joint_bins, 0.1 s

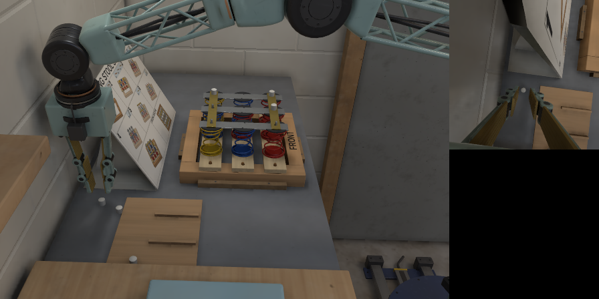R joints 11 72 36 -6 74 98, 1087 -245 922, -4 -9 -99, -95 30 1, 30. Torso joints 171. Base. Camera 1049 647 1575, -24 -80 -55, -96 28 2

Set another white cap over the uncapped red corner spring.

128 129 128 128 128 128 44 128 128 128 128
